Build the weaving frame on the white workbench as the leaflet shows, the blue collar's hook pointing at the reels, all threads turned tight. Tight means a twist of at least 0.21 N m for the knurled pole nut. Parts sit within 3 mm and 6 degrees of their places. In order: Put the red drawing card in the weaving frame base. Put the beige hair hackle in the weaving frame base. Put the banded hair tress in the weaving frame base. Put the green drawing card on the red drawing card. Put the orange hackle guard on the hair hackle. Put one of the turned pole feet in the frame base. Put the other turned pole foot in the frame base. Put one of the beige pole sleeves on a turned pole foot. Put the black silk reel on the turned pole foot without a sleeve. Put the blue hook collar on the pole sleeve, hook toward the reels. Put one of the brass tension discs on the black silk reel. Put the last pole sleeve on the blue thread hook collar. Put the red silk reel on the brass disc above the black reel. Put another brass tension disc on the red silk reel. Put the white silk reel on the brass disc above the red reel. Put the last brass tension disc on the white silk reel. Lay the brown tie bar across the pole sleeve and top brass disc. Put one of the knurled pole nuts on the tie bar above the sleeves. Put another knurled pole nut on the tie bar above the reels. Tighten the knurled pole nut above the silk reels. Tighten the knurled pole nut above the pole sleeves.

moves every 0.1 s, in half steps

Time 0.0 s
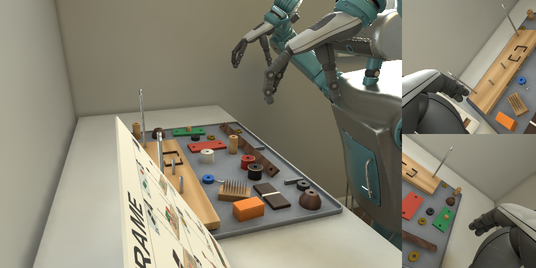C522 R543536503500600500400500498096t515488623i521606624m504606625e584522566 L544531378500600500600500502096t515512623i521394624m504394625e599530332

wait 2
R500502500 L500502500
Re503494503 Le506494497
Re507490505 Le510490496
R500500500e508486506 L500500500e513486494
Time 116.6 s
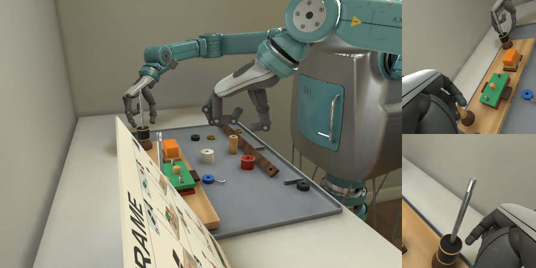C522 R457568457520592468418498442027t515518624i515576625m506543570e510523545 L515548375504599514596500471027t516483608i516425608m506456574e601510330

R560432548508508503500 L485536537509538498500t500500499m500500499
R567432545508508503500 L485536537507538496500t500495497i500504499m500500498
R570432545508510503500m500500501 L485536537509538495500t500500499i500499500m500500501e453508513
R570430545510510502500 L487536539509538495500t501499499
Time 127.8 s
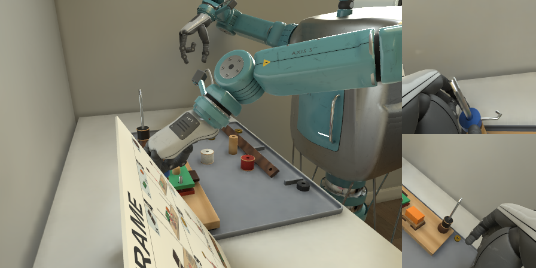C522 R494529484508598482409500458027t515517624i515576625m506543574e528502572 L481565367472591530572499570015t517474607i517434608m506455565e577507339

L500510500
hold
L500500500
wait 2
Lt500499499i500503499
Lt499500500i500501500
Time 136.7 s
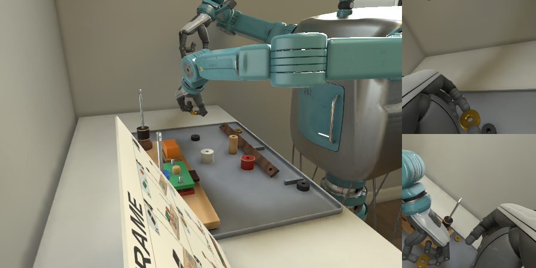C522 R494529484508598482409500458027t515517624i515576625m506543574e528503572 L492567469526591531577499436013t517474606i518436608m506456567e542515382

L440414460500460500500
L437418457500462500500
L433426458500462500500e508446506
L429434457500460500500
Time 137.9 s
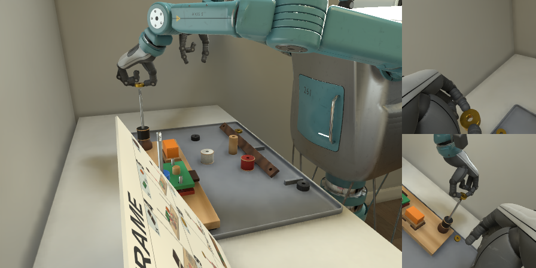C522 R494529484508598482409500458027t515517624i515576625m506543574e528502572 L457543449503591540600499494013t518474607i518436608m506456566e542502390

Lm500500501
hold
hold
L500504500
L499508499
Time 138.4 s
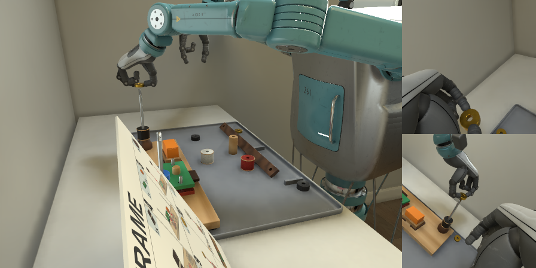C522 R494529484508598482409500458027t515517624i515576625m506543574e528502572 L457543449503592540600499494013t518474606i518436608m506456567e542502390

L499512499
L499512499
L500514500e500500500
L500510500
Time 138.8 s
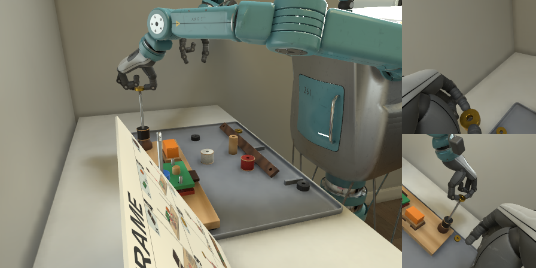C522 R494529484508598482409500458027t515517624i515576625m506543574e528502572 L457546448503592540600499494013t518474606i518436608m506456567e542503389

hold
hold
L500514500
L500528500
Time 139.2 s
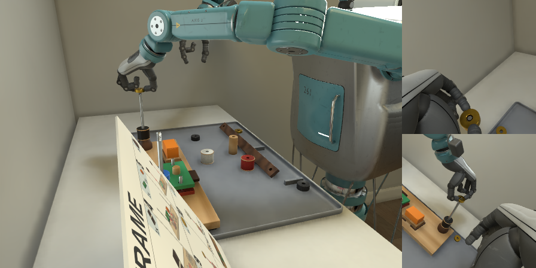C522 R494529484508598482409500458027t515517624i515576625m506543574e528502572 L457547449503592540600499494013t518474606i518436608m506456567e542503389

L500548500
L500560500
L500572500
L500574500
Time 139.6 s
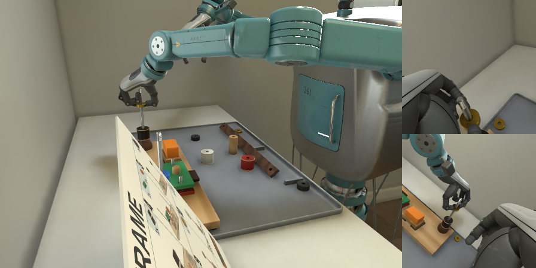C522 R494529484508598482409500458027t515517624i515576625m506543574e528502572 L457559449503592540600499494013t518474606i518436608m506456567e541509389

L500570500e497530503
L500560500e498524504
L500544500
L500528500
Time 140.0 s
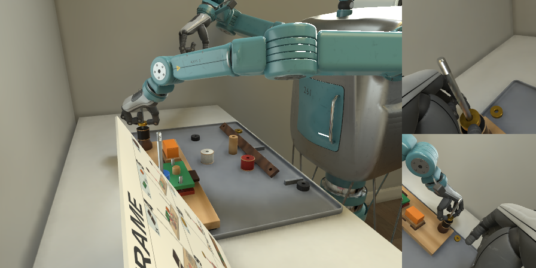C522 R494529484508598482409500458027t515517624i515576625m506543574e528502572 L457571449503592540600499494013t518474606i518436608m506456567e540515389

L500514500
hold
hold
Li500503499
Lt500499500i500501500
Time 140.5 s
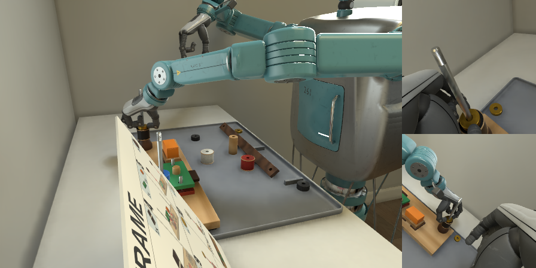C522 R494529484508598482409500458027t515517624i515576625m506543574e528502572 L457573449503592540600499494013t518474606i518436608m506456567e540516390

Lt500501500i500499500
Lt500502500
Lt500503500i500498500
Lt500503500i500497500
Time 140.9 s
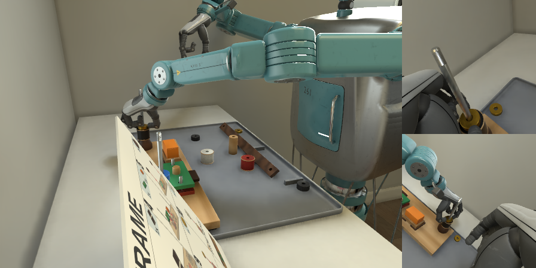C522 R494529484508598482409500458027t515517624i515576625m506543574e528502572 L457573449503592540600499494016t518476606i518434608m506456567e540516390

Lt499505500i499493500m500500501
Lt499503500m500500504
Lt499501500m500500505
Lm500500505
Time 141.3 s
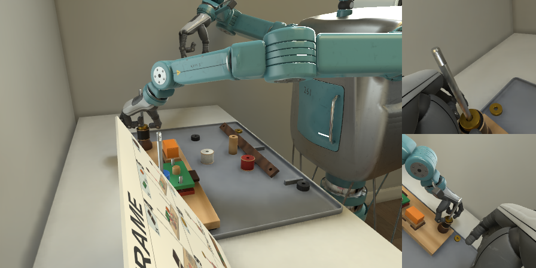C522 R494529484508598482409500458027t515517624i515576625m506543574e528502572 L457573449503592540600499494023t517480606i517427608m506456571e540516390

L500500497
L501494480m500500502
L507486466
L536478462500504500500
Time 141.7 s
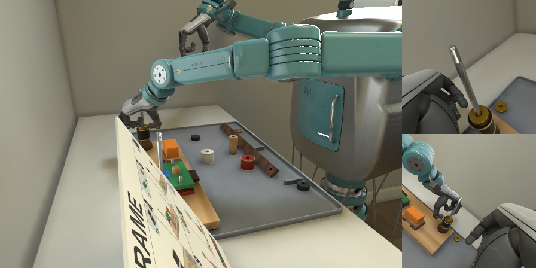C522 R494529484508598482409500458027t515517624i515576625m506543574e528502572 L458571444503592540600499494022t517479606i517427608m506456574e541515386

L568472471500508500500
L593472486500512500500e535438425
L606478501500514500500
L611488510500514500500
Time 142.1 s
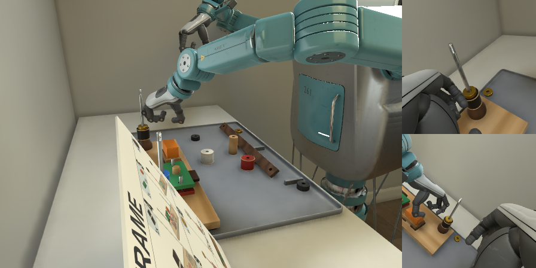C522 R494528484508598482409500458027t515517624i515576625m506543574e528502572 L477566442505592540599501486022t517479606i517427608m506456574e548504372

L613496514501514499500
L611502519500514497500e529474463
L611508521500514497500e526484466
L611516524500512497500e518500473
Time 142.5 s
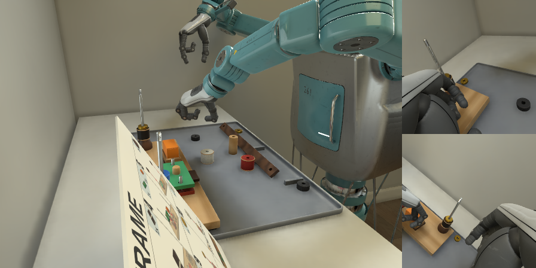C522 R494529484508598482409500458027t515517624i515576625m506543574e528502572 L500567446509592539597500476022t517479606i517427608m506456574e554498363

L608522524501512499500e514514474
L602524524500514500500e508528479
L594526520500512500500e505532482
L566532516500508497500
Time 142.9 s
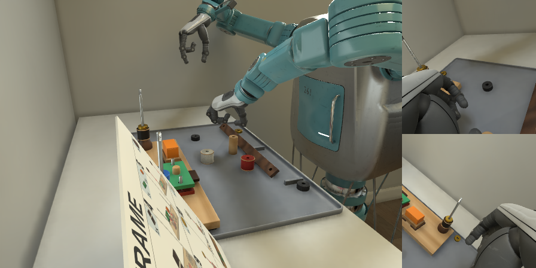C522 R494529484508598482409500458027t515517624i515576625m506543574e528502572 L520572450512592538595500469022t517479606i517427608m506456574e556503358

L535534509500504497500
L512524505
L503510500500502500500
hold
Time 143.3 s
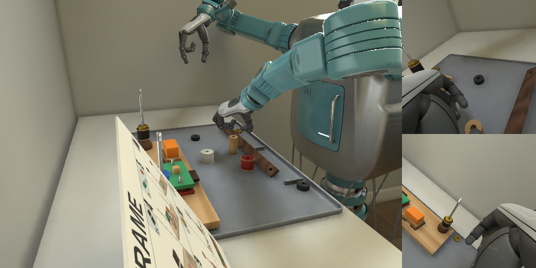C522 R494529484508598482409500458027t515517624i515576625m506543574e528502572 L523576451513591538594500467022t517479606i517427608m506456574e556508358

hold
hold
L500518500
L500536500
L500542500
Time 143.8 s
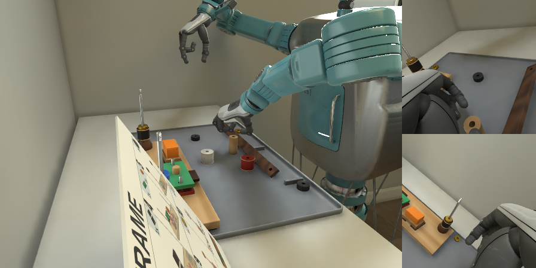C522 R494529484508598482409500458027t515517624i515576625m506543574e528502572 L523580451514591538594500467022t517479606i517427608m506456574e555511357

L500536500
L500522500
hold
hold
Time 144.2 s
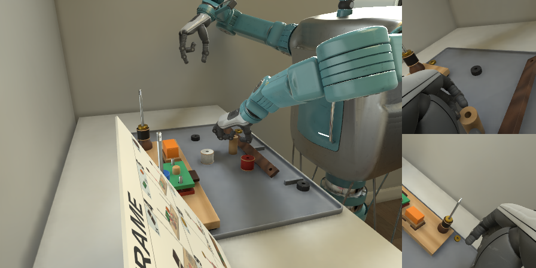C522 R494529484508598482409500458027t515517624i515576625m506543574e528502572 L523585451514591538594500467022t517479606i517427608m506456574e555516357

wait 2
Lt500495500i500505500
hold
Li500505500
Lt501498500i501505500
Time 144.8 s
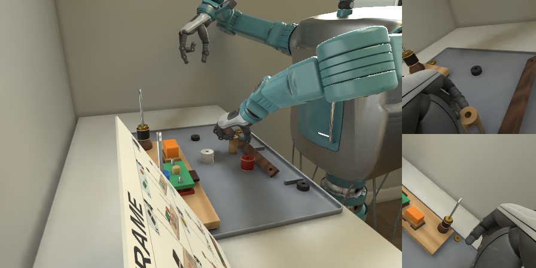C522 R494529484508598482409500458027t515517624i515576625m506543574e528502572 L523585451514591538594500467016t517475606i517432608m506456574e555516357

Lt501499500i501505500
Lt501498500i501505500
Lt500497500i500505500
Lt500499500i500501500
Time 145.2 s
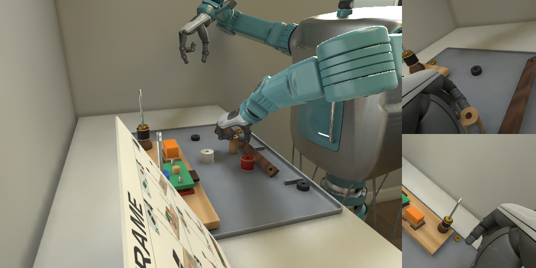C522 R494529484508598482409500458027t515517624i515576625m506543574e528502572 L523585451514591538594500467012t518473607i518437608m506456574e555516357

Lt500499499i500502498
Lt500496498i501505497m500500497
Lt500494497i501507496
Lm500500497
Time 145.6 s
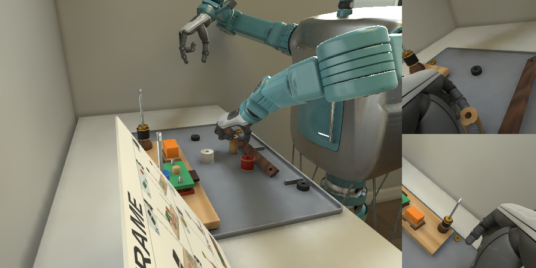C522 R494529484508598482409500458027t515517624i515576625m506543574e528502572 L523585451514591538594500467010t518472606i518437608m506456572e555516357

L499490499t500494498i501508497m500500497
L496472496m500500497
L488454478500498500500m500500497e515448489
L476444449500494500500i502509496m500500497
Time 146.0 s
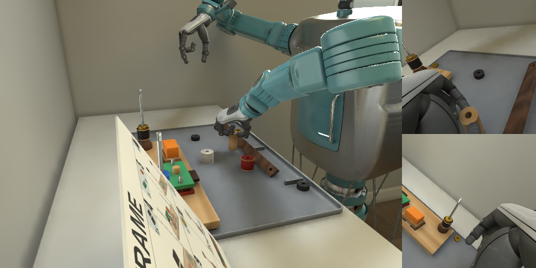C522 R494529484508598482409500458027t515517624i515576625m506543574e528502572 L522580449513591538595500468010t518471607i518437608m506456568e556511356

L464442427500492500500
L456446416500492500500m500500497
L455446411500492500500
L455444411500492500500m500500497
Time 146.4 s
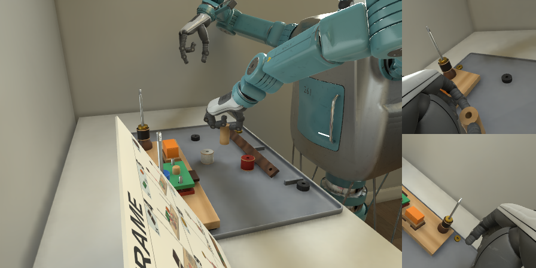C522 R494529484508598482409500458027t515517624i515576625m506543574e528502572 L514568433511591539596500473010t518471607i518437608m506456565e567497349

L456444413500492500500e550474471
L456446413499492499500
L457448410499492499500m500499499
L455446411500492500500
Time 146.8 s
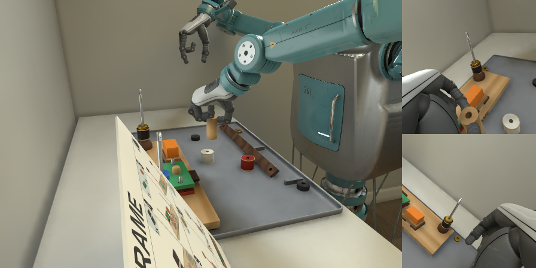C522 R494529484508598482409500458027t515517624i515576625m506543574e528502572 L504557414509591539598500479010t518471607i518437608m506456563e576494343

L456446413500492500500
L456448413499492499500
L456446413499492499500
L456446413499492501500
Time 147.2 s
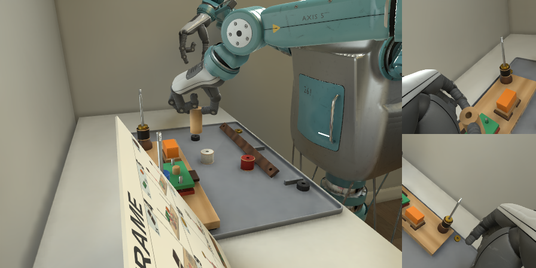C522 R494529484508598482409500458027t515517624i515576625m506543574e528502572 L495545396507591540599499485010t518471607i518437608m506455563e581497340

L456446413499492501500e501496501
L455446411500492500500e490490509
L455446414500492500500e484494512
L458450417499492501500
